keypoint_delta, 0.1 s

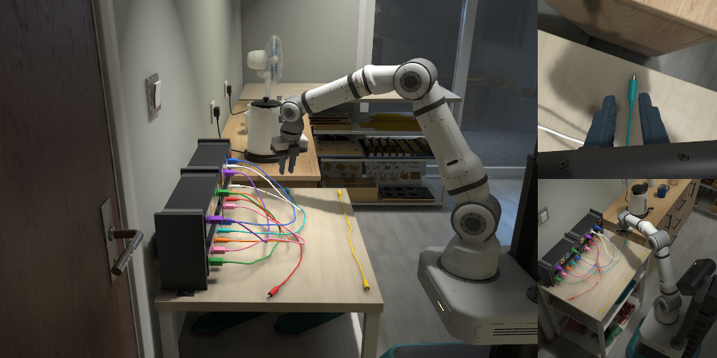R 53 541 1490, -9 97 24, 92 0 38, 22. Base. Camera 624, 0 36 93, 100 1 0

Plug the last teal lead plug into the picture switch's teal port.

R501526502505500508509500497
